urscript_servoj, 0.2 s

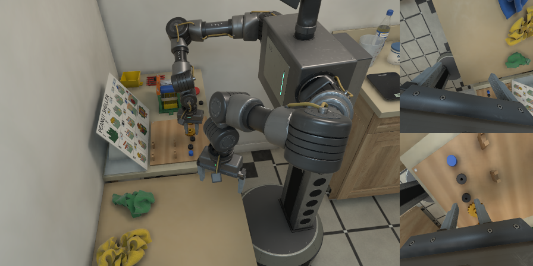R joints 88 20 -118 110 -63 -11 -74, 438 -157 59, 0 0 -100, 95 -32 0, 37. L joints 137 49 -130 132 -69 20 -136, 401 340 313, 0 0 -100, 84 -54 0, 110. Torso joints 843. Base. Camera 508 874 1059, -7 -71 -70, -99 16 -6
servoj([1.5326, 0.3504, -2.0610, 1.9136, -1.1031, -0.1953, -1.2923]) # right
rq_move(169) # right
servoj([2.3900, 0.8576, -2.2708, 2.3071, -1.2052, 0.3452, -2.3801]) # left
rq_move(0) # left
set_torso([0.843])
set_base([0.000, 0.000, 0.0000])

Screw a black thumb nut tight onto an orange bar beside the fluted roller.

servoj([1.5201, 0.3512, -2.0578, 1.9069, -1.1012, -0.2064, -1.2983]) # right
